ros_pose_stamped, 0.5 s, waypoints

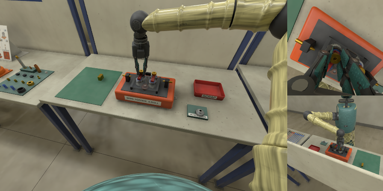R 726 -75 148, 0 0 -100, -10 -99 0, 21. Base. Head -7 44. Camera 132 -11 532, 71 -9 -70, -13 -99 0
pose: {position: {x: 0.7262, y: -0.0748, z: 0.1484}, orientation: {x: 0.999, y: -0.051, z: 0.003, w: 0.002}}
gripper: {position: 0.0212}
base: {forward: 0.0000, left: 0.0000, turn_left: 0.000}
head: {pan: -0.129, tilt: 0.770}

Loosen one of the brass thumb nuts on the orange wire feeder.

pose: {position: {x: 0.7259, y: -0.0747, z: 0.1486}, orientation: {x: 0.888, y: 0.460, z: 0.001, w: 0.001}}
gripper: {position: 0.0119}
base: {forward: 0.0005, left: 0.0000, turn_left: 0.000}
head: {pan: -0.118, tilt: 0.766}
